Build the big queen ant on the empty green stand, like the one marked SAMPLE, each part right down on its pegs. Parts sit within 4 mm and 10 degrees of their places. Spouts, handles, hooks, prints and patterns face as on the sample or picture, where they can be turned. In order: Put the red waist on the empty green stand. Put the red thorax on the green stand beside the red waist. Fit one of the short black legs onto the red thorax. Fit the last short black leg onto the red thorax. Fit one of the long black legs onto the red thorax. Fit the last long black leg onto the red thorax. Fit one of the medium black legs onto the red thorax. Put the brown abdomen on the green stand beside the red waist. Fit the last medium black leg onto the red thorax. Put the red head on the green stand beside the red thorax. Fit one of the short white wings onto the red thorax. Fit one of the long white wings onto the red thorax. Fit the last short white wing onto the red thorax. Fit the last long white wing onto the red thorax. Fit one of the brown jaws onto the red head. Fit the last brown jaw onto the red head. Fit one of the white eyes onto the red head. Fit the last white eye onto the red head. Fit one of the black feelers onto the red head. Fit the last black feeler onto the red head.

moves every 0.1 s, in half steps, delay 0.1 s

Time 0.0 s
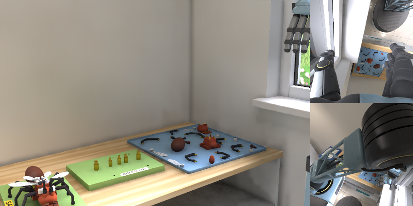C513 R639535618500600499430500429152t500408676i530590678m500590678r470590678e655368558

hold
Ri500503499r500503499
Ri500513494r500513494
Ri500520490r500520490
Ri500528482r500528482
Ri500522485r500522485
Ri500515489r500515489
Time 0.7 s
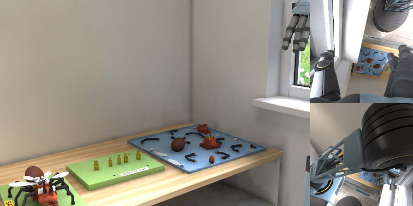C513 R639535618500600499430500429152t500407676i530614666m500590678r470614666e655368558

Ri500507494r500507494
hold
hold
R494500499500494497500t500504500m500497500
R484500499501486494500t500507500m500493500
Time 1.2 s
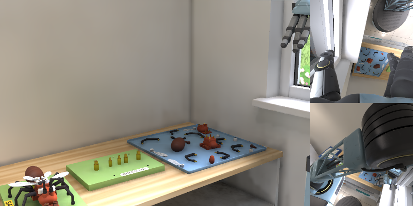C513 R639535618500600500430500429152t500407676i530620661m500590678r470620661e655368558

R473498498500478490500t500510500m500490500
R465498494500472487500t500511500m500490500
R460500493502466486500t500510499m500490499
R455500494503460488500t500508499m500490499
R451500494503458488500t500506499m500489499
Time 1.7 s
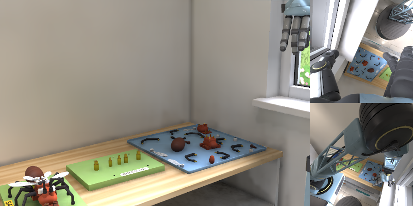C513 R632535618509600502449507414129t500422676i530620661m500575678r470620661e645364563

R447500492506454488500t500506500m500489500
R442498493506452488500t500507500m500489500
R440498490506450491500t500508500m500489500e437484512
R437498489505448494500t500508500m500489500
R439500488505446496500t500509500m500489500
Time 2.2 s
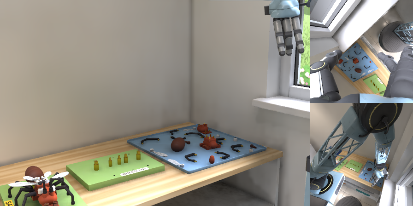C513 R618534616516598512490514401104t500431676i530620661m500558678r470620661e627360568

R436500491503446498500t500509500m500488498
R433500490503446500500t500509500m500488493
R431498491501446502500t500509500m500488488
R433498490502444503500t500509500m500489485
R431498491500444503500t500509500m500490489
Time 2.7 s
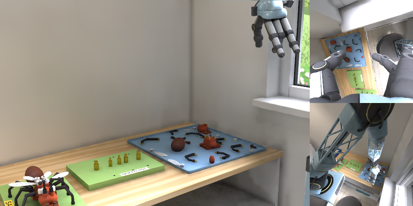C513 R601534614508597521538516409073t500443676i530620661m500539669r470620661e619358569

R431500491498444504500t500509497m500490494
R431498494495446504500t500510491m500491498
R432500493495446504500t500511487m500497500e448492507
R444498495496454501500t500511485m500497500e446494505
R461500494496466501500t500511489e449494506
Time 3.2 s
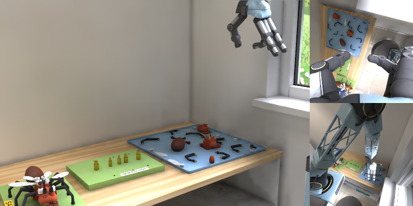C513 R583534613496598520576516437045t500459667i530620661m500527660r470620661e609356571

R473500498496476501500t500509494e438492501
R476500498497480500500t500507498e438494501
R474500499499480498500t500501502m500499499e484502502
R473500498498476497500t500498503i500503497m500491497r500503497e540510507
R469500496495468496500t500503500m500499500e571520512
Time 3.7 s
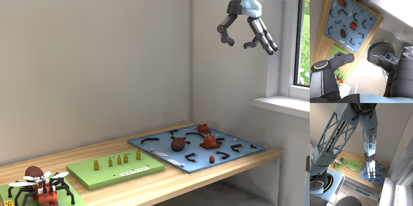C513 R575534612493599516588514455034t500469658i530620661m500525660r470620661e597355572

R459500496494460495500m500501501e570526517
R446500495492454493500i500503497r500503497e557530522
R442500496493452490500i500506495r500503497e536532525
R448498497492452489500r500503497e515530526
R452500496493454488500m500501500r500503497e498528527
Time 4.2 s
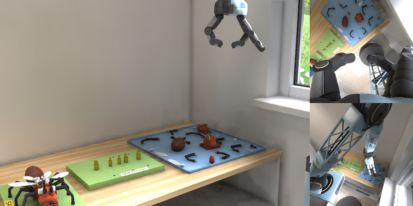C513 R564534611496600507599505490030t500472658i530620661m500525660r470617664e611361576

R456500495493460488500r500504496
R459502496496464488500r500505496
R468500497497470490500r500506495
R473500498497476490500
R483500498498484494500r500505496
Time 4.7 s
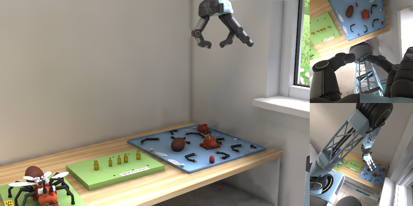C513 R554534610505600502597495522030t500472658i530624657m500526660r470618663e608367582

Rr500505496
Rr500505496
R502498499r500503497
hold
hold
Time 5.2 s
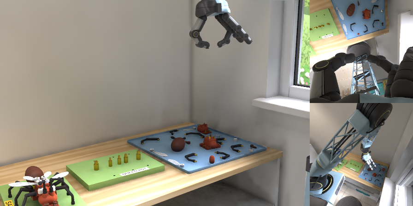C513 R553534610506600502596493527030t500472658i530624657m500526660r470623658e606368583

hold
hold
R500500503
R498502504503500500500
R498502507
R497502510506498501500
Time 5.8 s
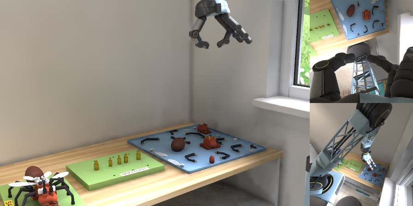C513 R553534610506600503596493527030t500472658i530624657m500526660r470624657e606368583

R496502511507498502500e497500500
R494502512508498504500e498500501
R494502515508500504500e497500500
R492502516509498506500e492498499
R489504516510498507500e492498499
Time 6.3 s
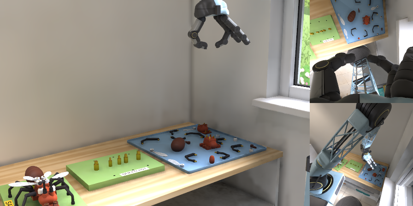C513 R551535614504600509596494528030t500472658i530624657m500526660r470624657e605367583

R488502517510496507500e492496499
R486504515510496507500e489498498
R482502513510496510500e488496497
R480502510510496510500
R480500510508494511500
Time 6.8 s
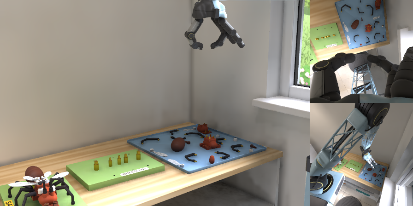C513 R547536618496598518595498531030t500472658i530624657m500526660r470624657e602367583

R478502507507494512500e490498500
R477502502504494512500e486496498
R475502496504492512500e485496496
R474502492502490513500e488496497
R476502488501492512500e486496498
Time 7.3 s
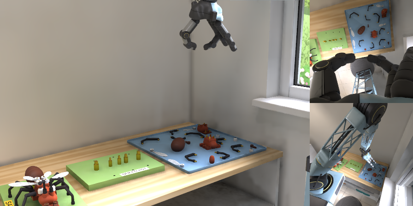C513 R541536619485596522593506537030t500472658i530624657m500526660r470624657e599366583

R479502486498492511500e483496498
R480502483497492510500e480494497
R483502480494494509500e476494495
R487504480492496506500e472494496
R492506479491496504500e468494494
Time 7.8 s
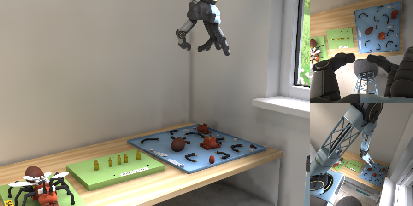C513 R535537615475595518589515542030t500472658i530624657m500526660r470624657e594365582

R496506481491498502500e462492493
R500506480492498499500e458492491
R504504482490500497500
R509504486491502494500
R513502490491504492500e449490486
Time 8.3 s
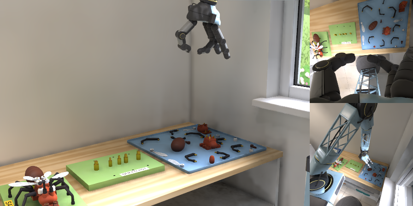C513 R535538610474596510589519542030t500472658i530624657m500526660r470624657e586363581

R514502492493504490500e452490486
R518502491492504489500e454490485
R521500492492504489500e454490482
R522498496493504488500e457490482
R523496498495506486500e460490483
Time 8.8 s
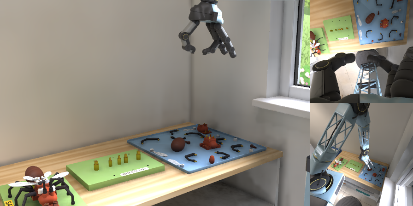C513 R540539607482598504592515537030t500472658i530624657m500526660r470624657e576361577

R524494499496506485500e462492483
R524494499498506487500
R523494500498504487500
R522494503498504487500e468494484
R521492504498504487500e475494486
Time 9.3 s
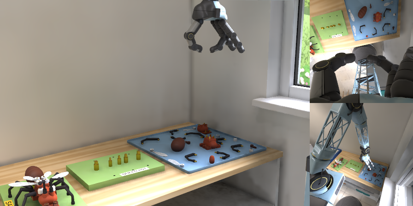C513 R546537607493600502594506533030t500472658i530624657m500526660r470624657e567359573

R524492505499506488500e478494487
R521490504500504490500e478494487
R518492504500504490500e479496488
R512492503501504492500e482496489
R512494503501502492500e484498492
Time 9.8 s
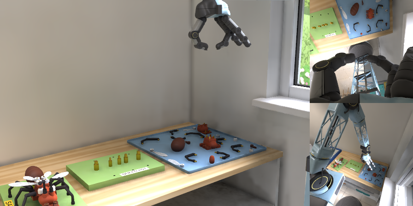C513 R551535608502600501596498529030t500472658i530624657m500526660r470624657e562357570

R511494502501502494500e488498494
R508496501501502494500e491500494
R506498501e492500496
Re496500498
R501500502
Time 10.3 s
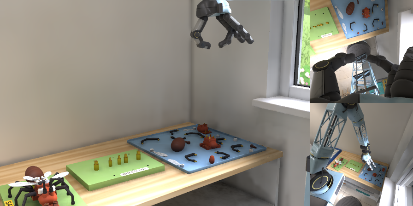C513 R553534609507600502596493527030t500472658i530624657m500526660r470624657e560357569

hold
hold
hold
hold
R500504500
R500512500e499512498
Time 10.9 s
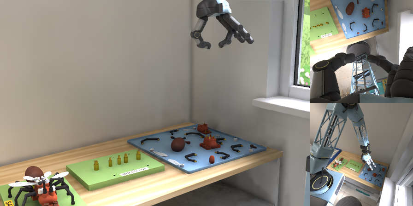C513 R554534609507600502596493527030t500472658i530624657m500526660r470624657e559357569

R500520500e500520497
R500526500e502528496
R500530500e502532499
R500538500e500538500
R500544500e498544501
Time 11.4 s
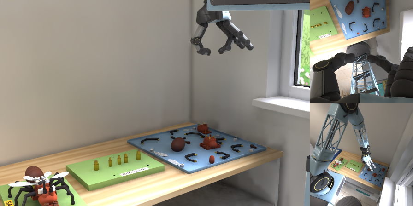C513 R554541609507600502596493527030t500472658i530624657m500526660r470624657e559362569

R499552498e496550505
R499554498e496552508
R500548500e498546504
R501544502e500544500
R500544500e500544500
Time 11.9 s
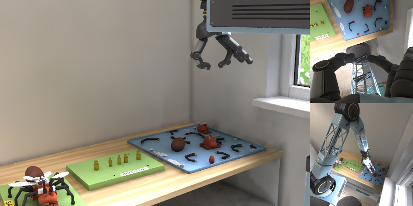C513 R553554609507600502596493527030t500472658i530624657m500526660r470624657e559375570

R500542500e500542497
R500544500e500544500
R500542500e500542500
R500540500e500540500
R500538500e500540497
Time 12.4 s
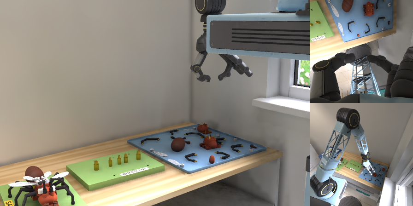C513 R554565609507600502596493527030t500472658i530624657m500526660r470624657e559386570

R500542500e500544500
R500544500e500544500
R500542500e502542499
R500544500e500544500
R500544500e500544500
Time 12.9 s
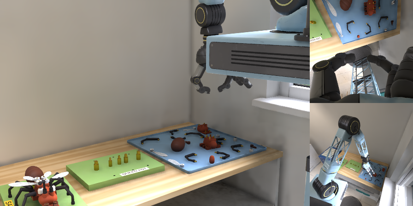C513 R554576609507600502596493527030t500472658i530624657m500526660r470624657e559397570

R500544500e500544500
R500542500e500542497
R500544497e500544500
R499544498e500544500
R500544500e500544500
